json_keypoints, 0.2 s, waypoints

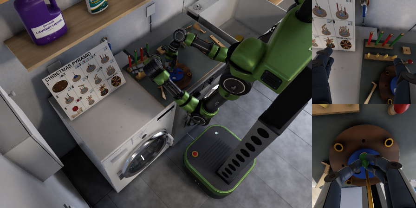R 550 66 938, -5 -5 -100, 1 -100 5, 4, tips 0 -11 145, 12 11 147, -12 8 147. L 589 269 1104, 71 0 -71, 0 -100 0, 126, tips 0 75 145, 12 -74 147, -12 -74 147. Base. Camera -115 857 2198, 36 -36 -86, -69 -72 1
{"right": {"points": [556.0, 72.6, 1058.2, 550.4, 78.2, 937.8, 550.6, 54.1, 939.1], "thumb": [0.0, -11.4, 144.9], "index": [11.5, 11.2, 147.1], "middle": [-11.5, 8.4, 147.3]}, "left": {"points": [504.4, 268.6, 1188.9, 589.2, 195.5, 1104.0, 589.7, 341.6, 1104.5], "thumb": [0.0, 75.2, 145.4], "index": [11.5, -74.1, 146.5], "middle": [-11.5, -74.1, 146.5]}, "base": [0.0, 0.0, 0.000]}

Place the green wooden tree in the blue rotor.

{"right": {"points": [555.4, 72.0, 1055.3, 549.7, 75.5, 935.1, 549.9, 55.6, 936.2], "thumb": [0.0, -2.8, 141.3], "index": [11.5, 1.3, 143.1], "middle": [-11.5, -0.8, 143.5]}, "base": [-0.2, 0.2, 0.000]}
